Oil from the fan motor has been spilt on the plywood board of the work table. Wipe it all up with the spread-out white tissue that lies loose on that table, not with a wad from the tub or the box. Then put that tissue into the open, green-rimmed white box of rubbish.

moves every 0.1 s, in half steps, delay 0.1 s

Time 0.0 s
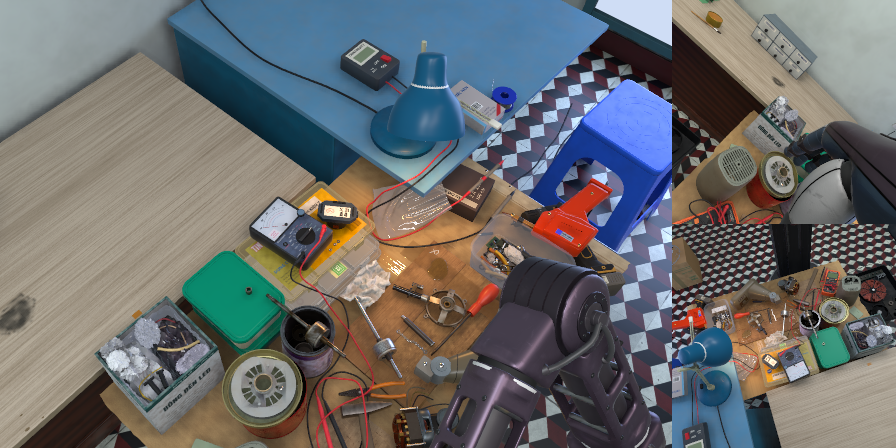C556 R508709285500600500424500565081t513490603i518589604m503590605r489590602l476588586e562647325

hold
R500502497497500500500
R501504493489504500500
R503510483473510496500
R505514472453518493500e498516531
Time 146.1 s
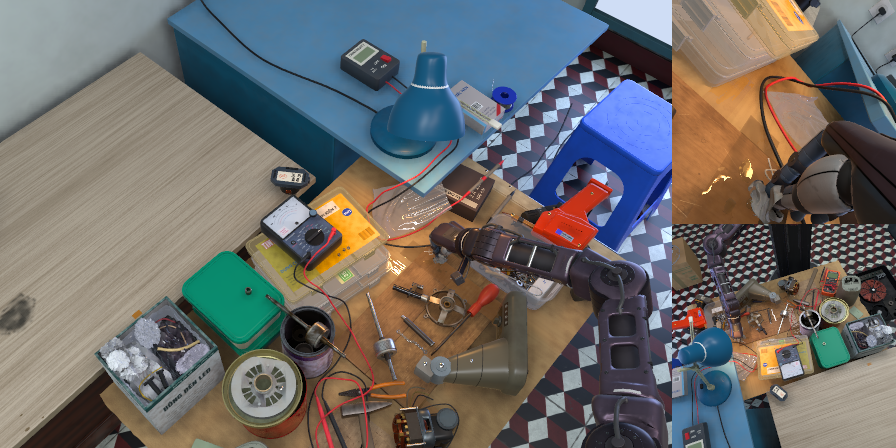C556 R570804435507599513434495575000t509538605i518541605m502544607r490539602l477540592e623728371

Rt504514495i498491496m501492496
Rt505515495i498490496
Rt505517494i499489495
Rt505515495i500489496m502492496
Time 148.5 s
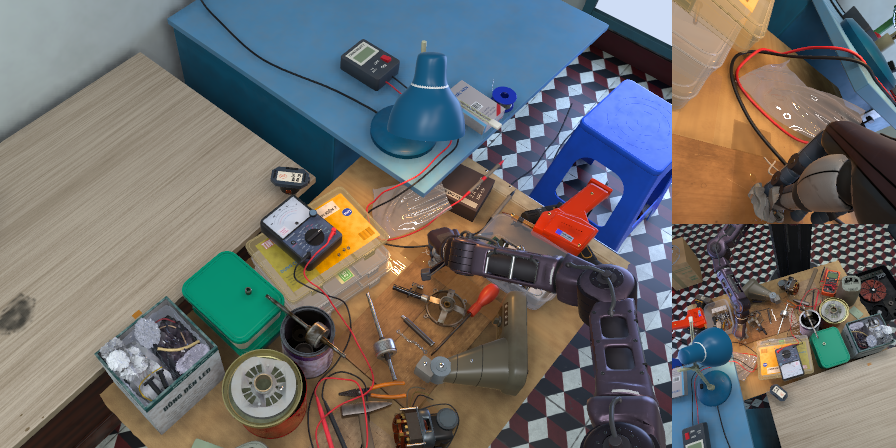C556 R567804432510599504476499597000t510537605i519541605m503542607r490539602l477540592e619731371

R496500496499524501500t504514496i498491497m501494497
R496500496499520501500t504516495i499490496
Rt504517494m501493496
R496500499499504499500t504518493i497489495
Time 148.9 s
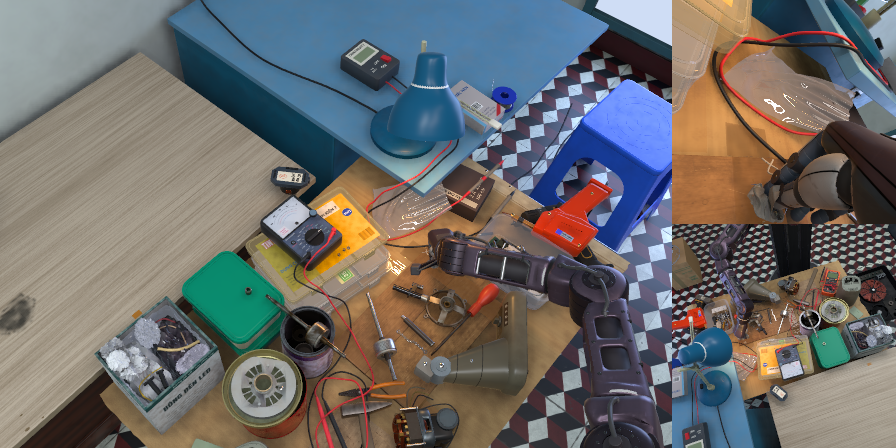C556 R567804431510599501491500600000t511538605i520542605m503542607r490539602l477540592e616733372

R496500499t504519493i496489495m501492496
R496500499t504516494i497490495m501493496
R496500499t505517493i499488495m501492496
Rt504518493
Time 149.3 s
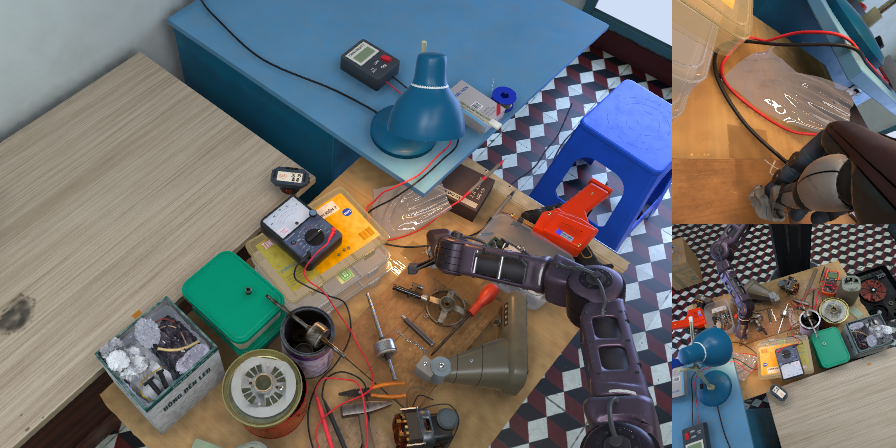C556 R566804431511599501492500600000t510538605i518542605m503543607r490539602l477540592e615733372

hold
R497500500
R496500499
Rt504517494i498489496
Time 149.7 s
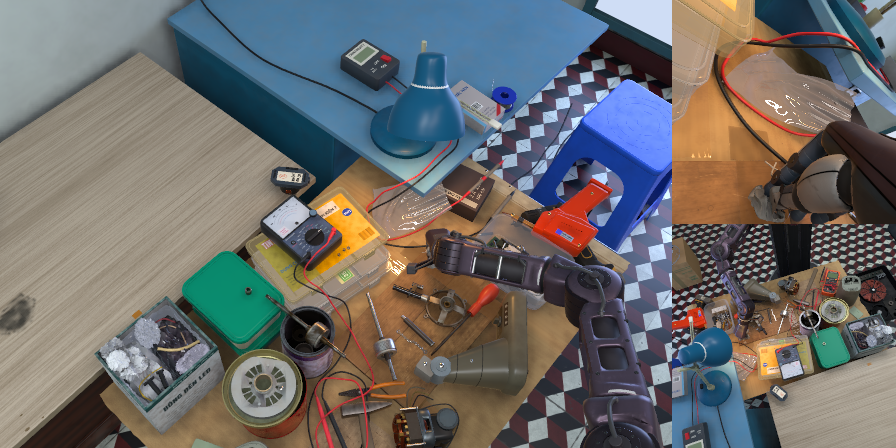C556 R566804431511599501492500600000t510538605i519541605m502542607r490539602l477540592e615733372

R496500499t504519493
R496500499t504517494
R496500499t504516495i495493497m502493497
R496500499t504517494i495492497
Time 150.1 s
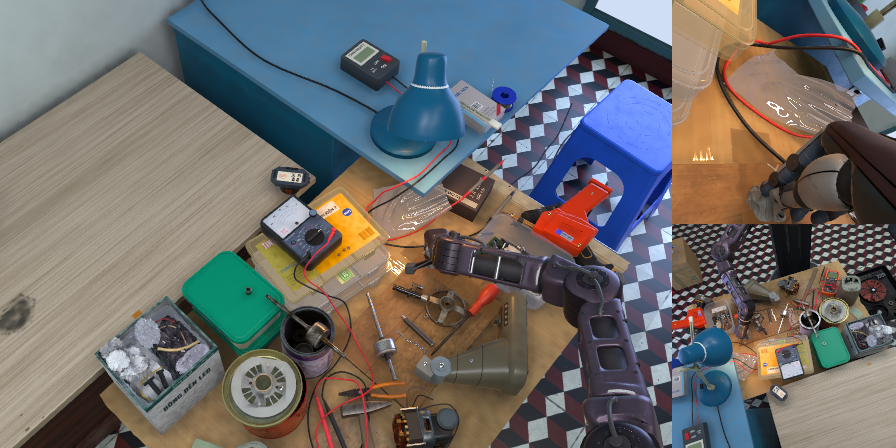C556 R565804431511599501492500600000t511538605i522539605m502542607r490539602l477540592e614734372

Rt504519493i495491496m501493496
R496500499t504517494
R496500499t504518493i497489495m501492496
hold
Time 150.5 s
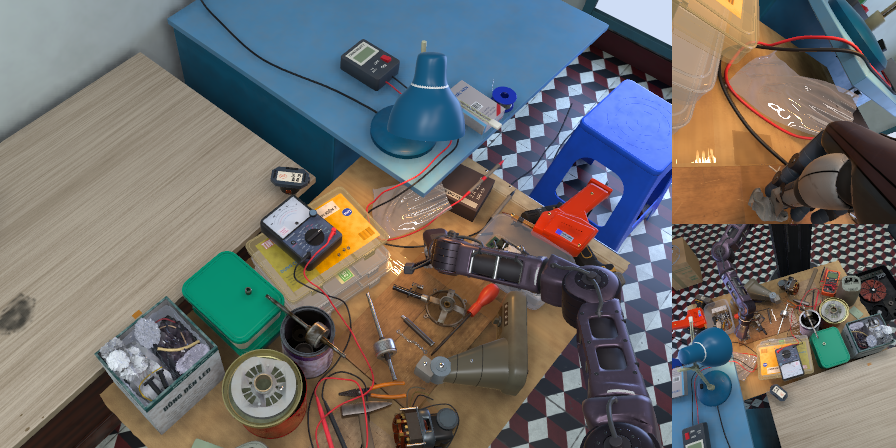C556 R564804431511599501492500600000t509539605i517542605m502543607r490539602l477540592e614734372

R496500499
hold
R496500499
R496500499
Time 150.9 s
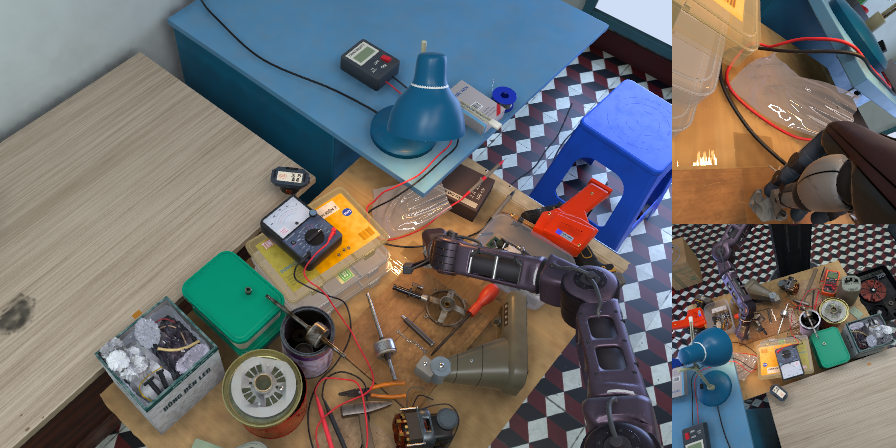C556 R564804431511599501492500600000t510539605i518541605m503543607r490539602l477540592e613734372

R496500499
R496500499
R496500499
R496500496
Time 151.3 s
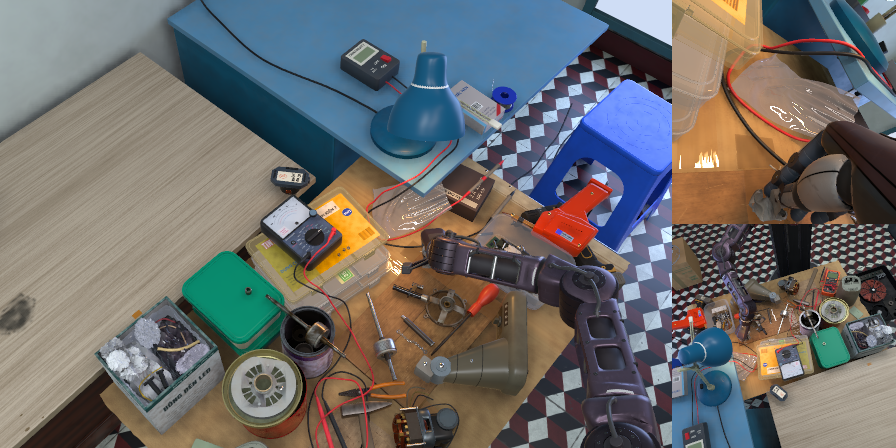C556 R563804431511599501492500600000t510539605i518541605m503543607r490539602l477540592e613734372

R494500494
R496500493
hold
Rt504515494i498490495m501492496
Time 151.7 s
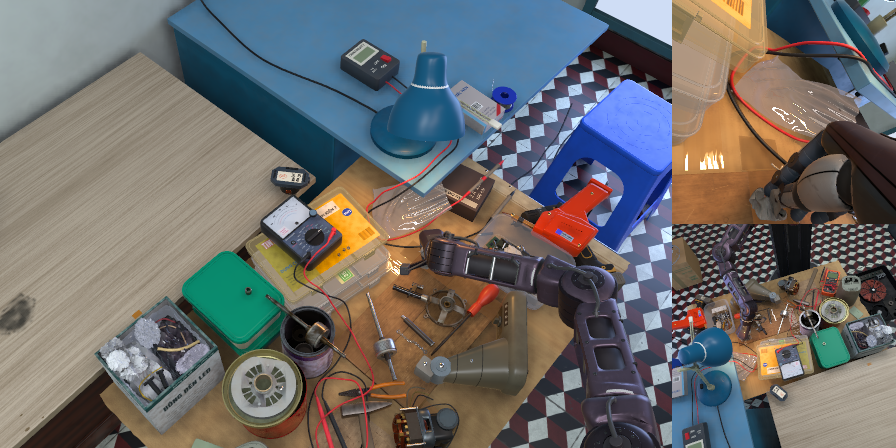C556 R562804431511599501492500600000t510539605i518541605m503544607r490539602l477540592e612734372

Rt504514495i498491496
Rt504515494i498490496
Rt504513496i499491497
Rt504511497m501493497
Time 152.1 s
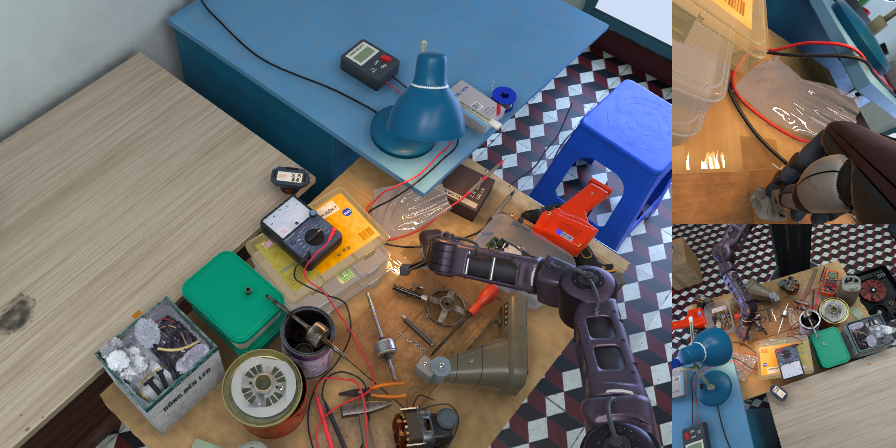C556 R562804430511599501492500600000t510539605i517542605m503543607r490539602l477540592e612734372

Rt504510497i500492497
R499500496t504512497
R497500494t504514495i499491496
R496502493t504515495i498490496m501492496
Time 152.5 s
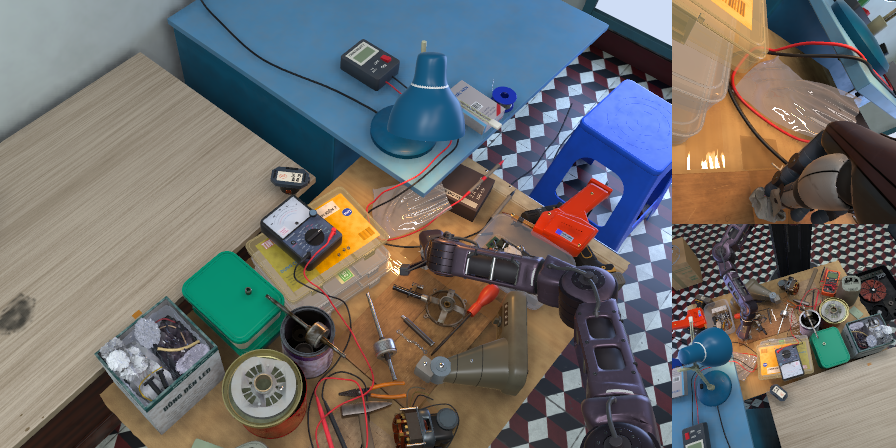C556 R562804430511599501492500600000t510538605i518542606m503543607r490539602l477540592e613734372

R496500493t503512496i499491496m501493496
R496502493
R496500493t504513495i499490496
R496500493t504516494
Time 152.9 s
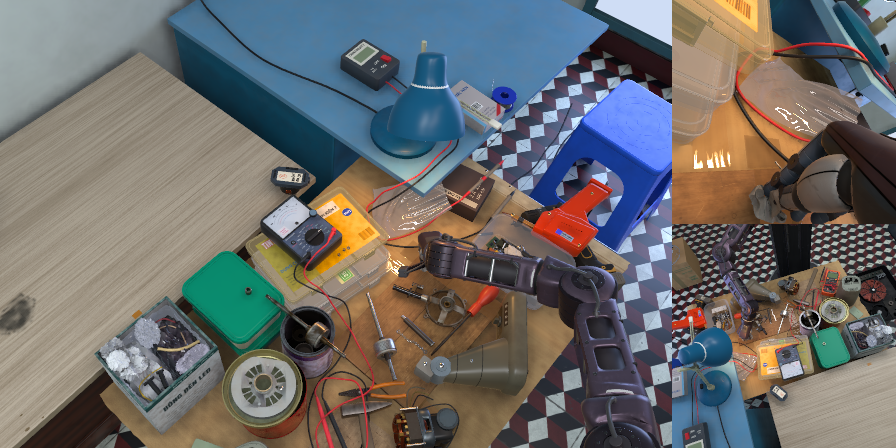C556 R561804429511599501492500600000t510537605i520541605m503543607r490539602l477540592e613734372

R496500493t504517494i497491496m501493497
R496500493i498490496
Rt504516495i498491496
R499500496t504517494i498490496
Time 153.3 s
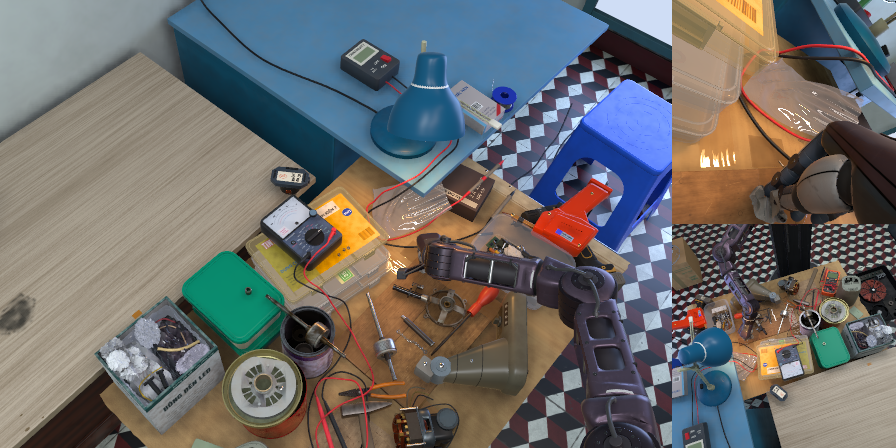C556 R561804428511599501492500600000t510537605i519541605m503543607r490539602l477540592e612734372

Rt504519493i497489495m501492496
hold
hold
hold
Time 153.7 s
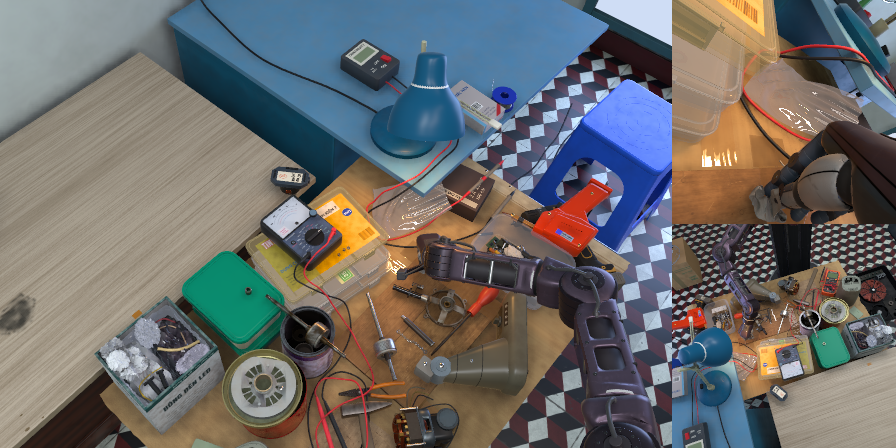C556 R561804428511599501492500600000t510538605i518542605m503543607r490539602l477540592e613734372

hold
hold
hold
R503490491504494501500e516486501
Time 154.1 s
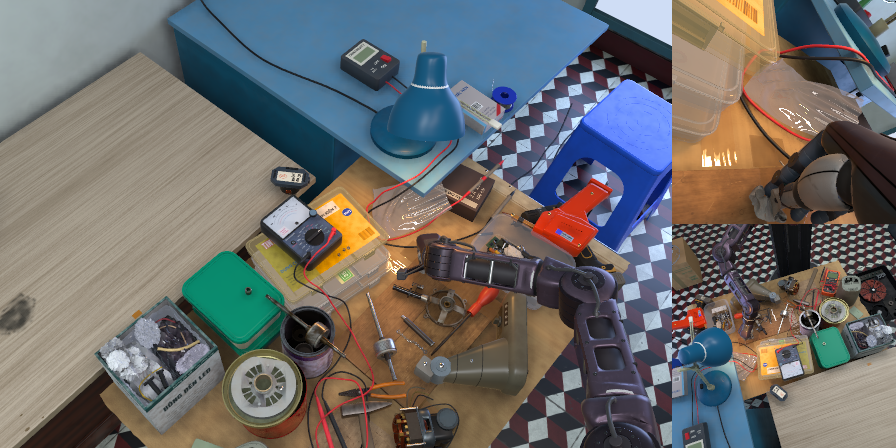C556 R561804428511599501492500600000t510538605i518542605m503543607r490539602l477540592e613734372

R507480484507486501500
R510474481507482501500
R510472481507482501500
R511468483508480500500
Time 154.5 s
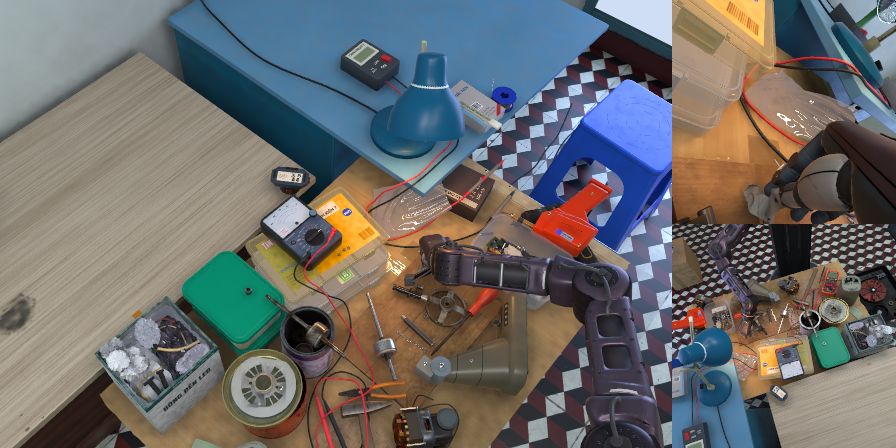C556 R562801425510599506483496598000t510538605i518542605m503543607r490539602l477540592e617731372

R511464486508478500500
R511464486508480500500
R511462489508480500500
R511464489508480500500
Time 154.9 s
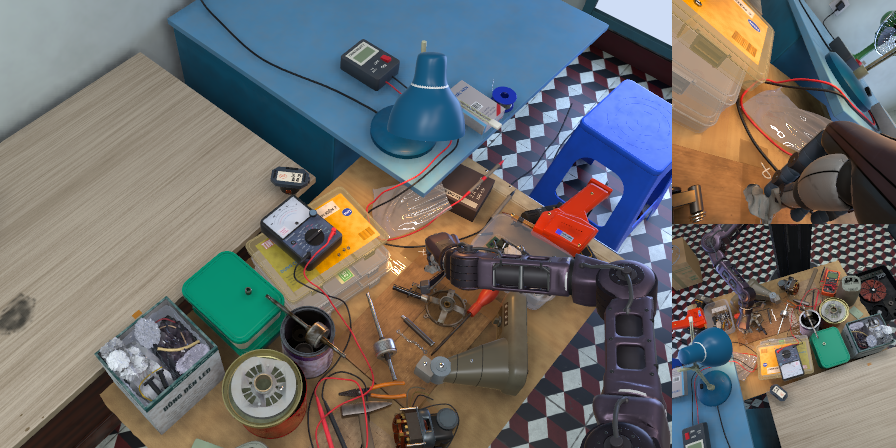C556 R564794423508599513469490595000t510538605i518542605m503543607r490539602l477540592e625727371

R510466490508480500500
R506478491
R501490496501494499500
hold
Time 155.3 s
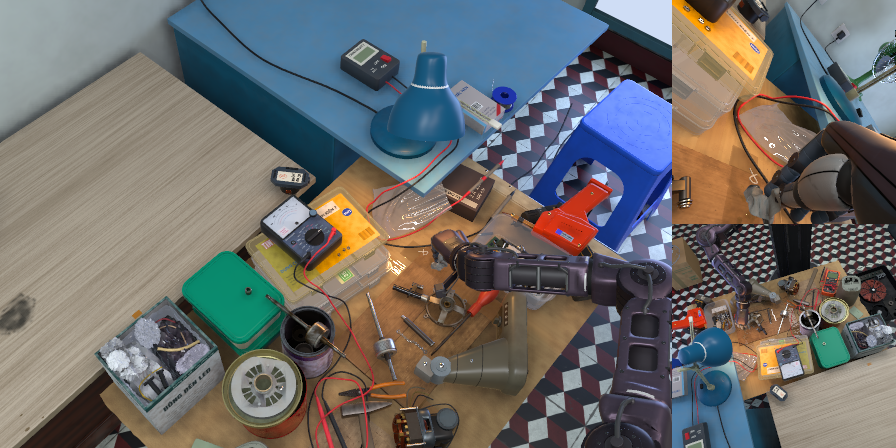C556 R566788422507598518459486590000t510538605i518541605m503543608r490539602l477540592e631723369

R499500499500500500500
hold
R500500497
hold
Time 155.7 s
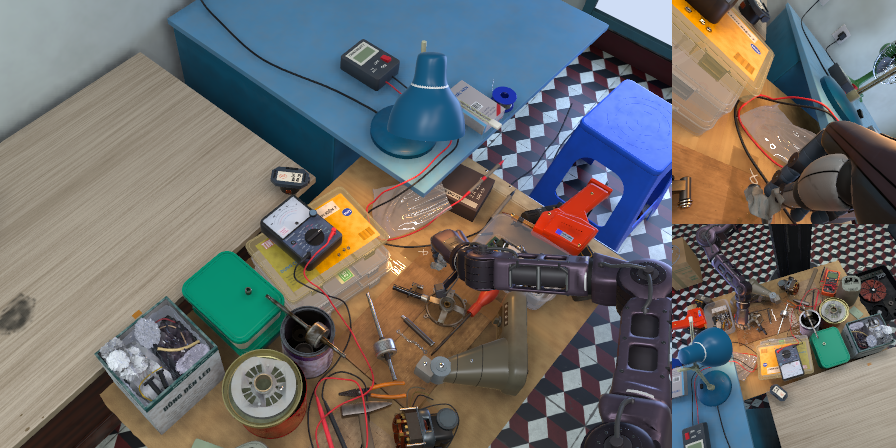C556 R566788422507598518459486590000t510538605i518541605m503543608r490539602l477540592e631723369

hold
hold
hold
hold
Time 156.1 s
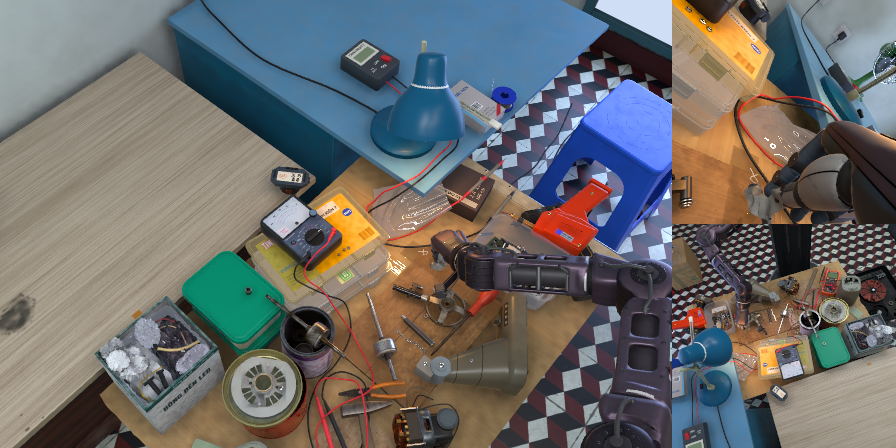C556 R566788422507598518459486590000t510538605i518541605m503543608r490539602l477540592e631723369

hold
hold
hold
R504512504506490489500
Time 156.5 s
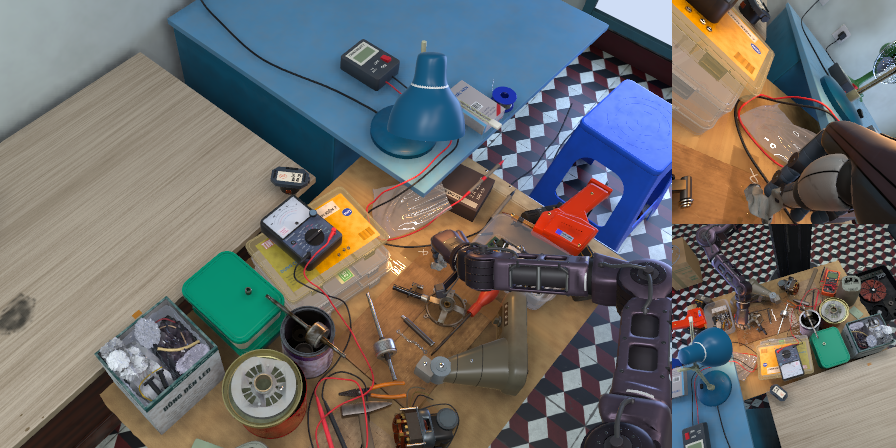C556 R566788422507598518459486590000t510538605i518541605m503543608r490539602l477540592e631723369

R510526510511478477500
R513536513514472472500
R513534513514472472500
R513534513514474472500
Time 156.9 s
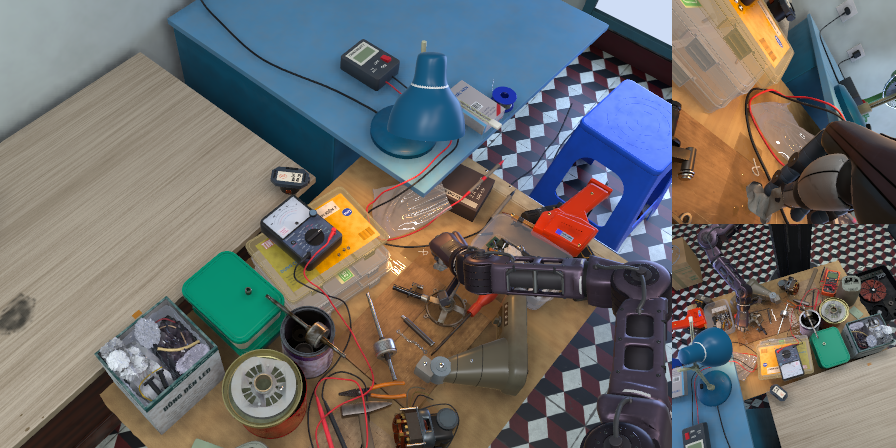C556 R568794424518595527444487582000t510539605i518542605m503544608r490539602l477540592e630724369

R513534513514474474500
R510532507510482481500
R507528504506490489500
R503522503
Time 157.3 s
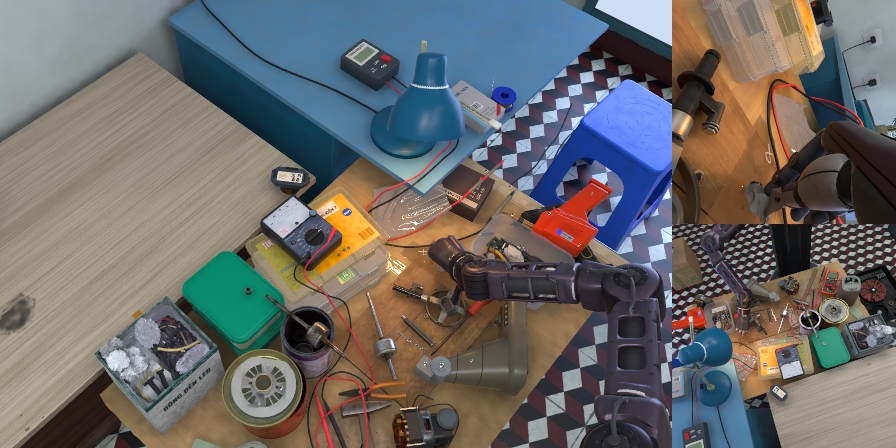C556 R571800427528589537431491572000t510539605i518542605m503544608r490539602l477540592e628727370

R500520503501498499500
R499512501
hold
R500500500
